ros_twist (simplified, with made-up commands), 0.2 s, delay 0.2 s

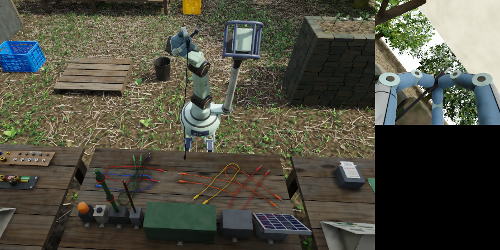R 488 -71 888, 81 30 51, 5 -90 44, 9, tips 0 -14 132, 9 5 130, -11 6 133. Base. Camera 1326 -25 1359, -67 -4 -74, -6 100 0

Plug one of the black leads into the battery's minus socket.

twist: {linear: {x: 0.000, y: 0.000, z: 0.000}, angular: {x: 0.00, y: 0.00, z: 0.00}}
gripper: {position: 0.000}
thumb: {thumb_x: 0.000, thumb_y: 0.000, thumb_z: 0.000}
index: {index_x: 0.000, index_y: 0.000, index_z: 0.000}
middle: {middle_x: 0.000, middle_y: 0.000, middle_z: 0.000}
cmd_vel: {linear: {x: -0.021, y: 0.098}, angular: {z: 0.00}}
